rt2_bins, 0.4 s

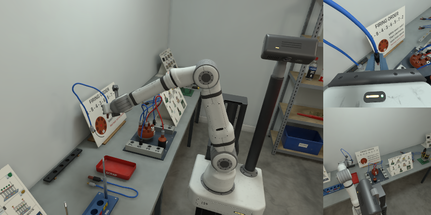R 13 -610 1146, -51 -67 -54, -78 62 -3, 13. Base. Camera 953 -61 1716, -86 -24 -45, -30 95 6

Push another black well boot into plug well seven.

0 116 139 130 132 130 113 254 128 128 128
